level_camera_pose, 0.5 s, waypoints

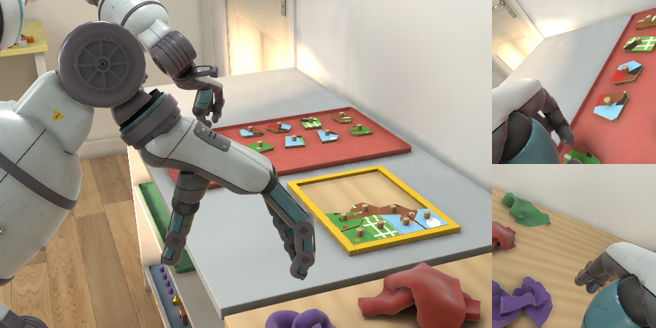R -30 391 636, 0 100 0, 99 0 -12, 119, tips 21 -14 152, 30 130 154, 6 130 155. L -118 604 1610, 2 100 3, -36 3 -93, 9, tips 24 -37 133, 26 -80 135, 9 -54 92. Base. Camera 654, -2 41 91, 100 4 0
R492598409500600500599500488119t500500500i500500500m500500500 L471651652502600503464503407009t500500500i500500500m500500500 B500500500

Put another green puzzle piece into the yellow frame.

R493598409500600500599500488119 L468652655501600503468503405009t500500499m500500499
